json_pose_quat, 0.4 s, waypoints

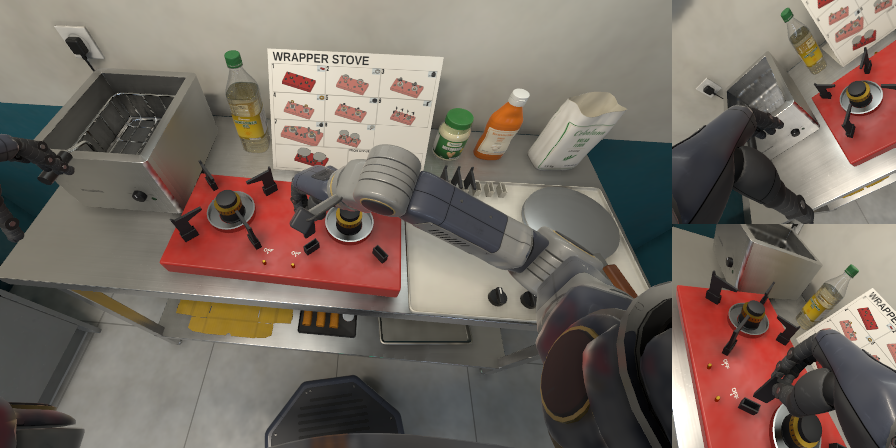R 428 4 191, 2 15 -99, 86 51 10, 0, tips 15 41 123, 23 55 125, 6 55 125, -10 43 56, -22 41 51. L 422 381 312, 0 0 -100, -98 20 0, 96, tips 15 12 123, 21 -106 124, 4 -106 125, -13 -107 122, -28 -104 102. Base. Head -7 57. Camera 102 -7 666, 54 -7 -84, -12 -99 0
{"right": {"position": [0.428, 0.004, 0.191], "rotation": [0.027, -0.491, -0.868, -0.070], "gripper": 0.000, "thumb": [0.015, 0.041, 0.123], "index": [0.023, 0.055, 0.125], "middle": [0.006, 0.055, 0.125], "ring": [-0.010, 0.043, 0.056], "little": [-0.022, 0.041, 0.051]}, "left": {"position": [0.422, 0.381, 0.312], "rotation": [0.001, 0.633, -0.774, -0.001], "gripper": 0.096, "thumb": [0.015, 0.012, 0.123], "index": [0.021, -0.106, 0.124], "middle": [0.004, -0.106, 0.125], "ring": [-0.013, -0.107, 0.122], "little": [-0.028, -0.104, 0.102]}, "base": [0.000, 0.000, 0.000], "head": [-0.121, 0.999]}

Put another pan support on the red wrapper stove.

{"right": {"position": [0.428, 0.004, 0.170], "rotation": [0.037, -0.492, -0.867, -0.071], "thumb": [0.023, 0.084, 0.093], "index": [0.019, 0.030, 0.111], "middle": [0.004, 0.031, 0.110], "little": [-0.021, 0.041, 0.052]}, "left": {"rotation": [0.002, 0.633, -0.774, 0.000]}}
